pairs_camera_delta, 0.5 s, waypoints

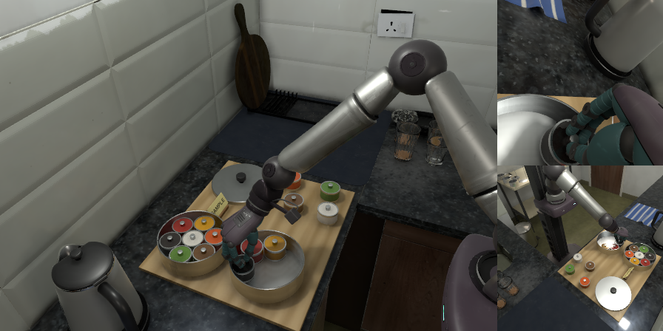R -16 226 962, 4 81 59, -88 31 -37, 4, tips 15 36 125, 24 56 126, 6 54 125, -10 42 56, -22 42 51. Base. Camera 834, -5 -79 -61

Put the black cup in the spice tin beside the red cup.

position x=+0 y=-2 z=-2 grip=+7 thumb thumb_x=+0 thumb_y=-5 thumb_z=+0 index index_x=+0 index_y=+5 index_z=+0 middle middle_x=+0 middle_y=+4 middle_z=+0 ring ring_x=+0 ring_y=+0 ring_z=+0 little little_x=+1 little_y=+0 little_z=+0 | base forward=+0 left=+0 turn_left=+0.0
